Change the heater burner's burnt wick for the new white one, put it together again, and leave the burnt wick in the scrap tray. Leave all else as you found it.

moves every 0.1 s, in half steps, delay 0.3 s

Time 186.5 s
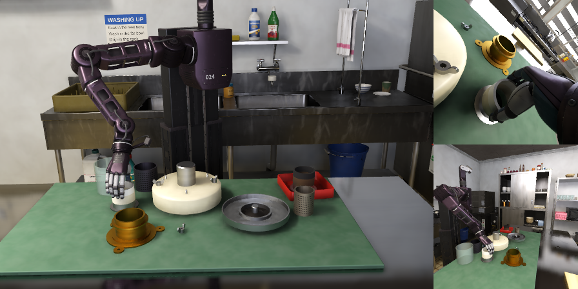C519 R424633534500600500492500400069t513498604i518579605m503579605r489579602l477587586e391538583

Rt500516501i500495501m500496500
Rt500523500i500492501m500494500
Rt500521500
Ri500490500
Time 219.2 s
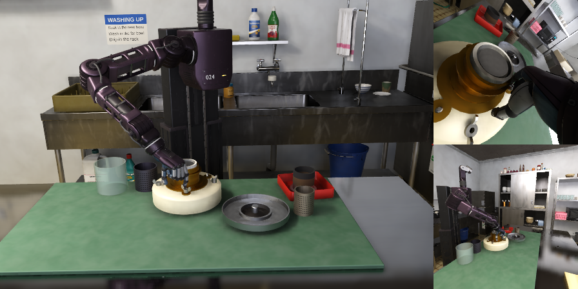C519 R466626530500600500595500469035t513506605i513570606m505536562r492534555l482533550e400549572

R495498473
R484498479
R472500483
R466500492i498500499
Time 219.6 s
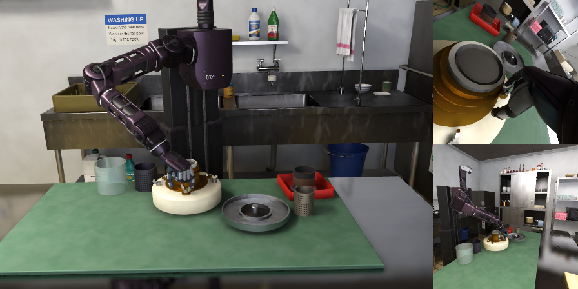C519 R470627525500600500595500469036t513506605i513573606m505536562r492534555l482533550e404551569

R465500501
R476500505i498496500
Ri499494500
Ri500493501
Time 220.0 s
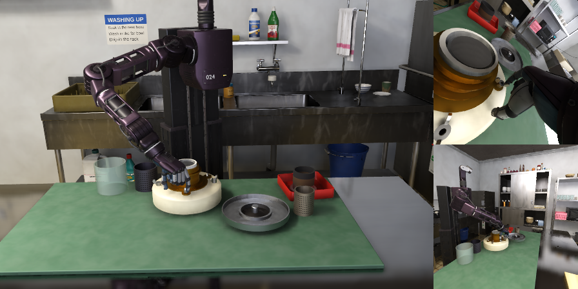C519 R465627522500600500595500470038t513506605i514577605m505536562r492534555l482533550e403551570

hold
Ri501494501
hold
Ri501495500
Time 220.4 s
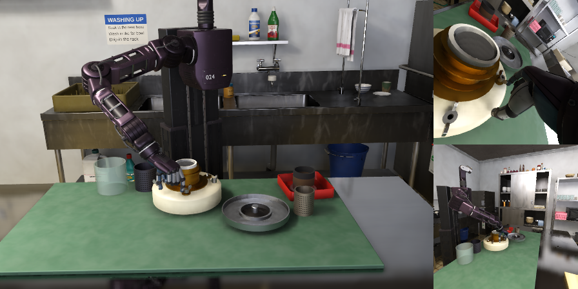C519 R462627522500600500595500469038t513506605i511576605m505536562r492534555l482533550e402550571

Ri502496500
hold
hold
hold
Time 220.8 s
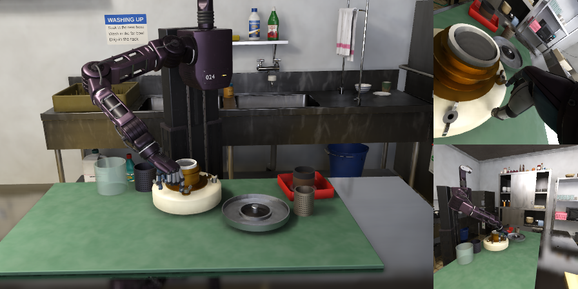C519 R462627522500600500595500469036t513506605i511573605m505536562r492534555l482533550e402550571

R499498506i501498500
R496498511
Ri501499500
hold
